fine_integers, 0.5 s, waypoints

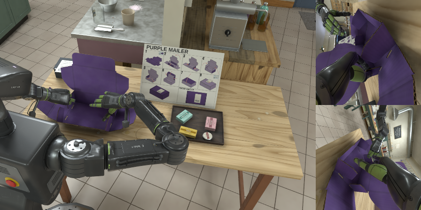R 461 -134 118, 50 26 -83, -21 96 18, 46, tips 80 63 99, 24 135 107, 3 114 126, -15 87 122, -30 58 100. L 495 114 55, 70 6 -71, -9 100 0, 0, tips 14 -40 124, 19 -52 125, 7 -53 125, -10 -43 56, -22 -42 51. Base. Camera -376 -567 1051, 70 17 -70, 28 -96 5
46055,-13378,11782,-2103,25680,3107,4610,7963,6346,9880,2382,13477,10656,284,11435,12588,-1540,8654,12156,-2994,5814,9998,49494,11362,5516,-1026,23606,406,0,1409,-4047,12435,1913,-5224,12550,668,-5294,12459,-1037,-4328,5611,-2178,-4152,5076,0,0,0

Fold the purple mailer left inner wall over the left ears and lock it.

46034,-13372,11046,-2109,25678,3101,3005,5547,10359,7472,2637,14344,9735,406,15347,10194,-1768,14452,9762,-4041,12216,8570,49482,11461,5081,-1063,23695,460,0,2380,-7010,10953,1960,-3529,11765,544,-4301,11940,-968,-4277,5594,-2137,-4154,5070,-8,13,1
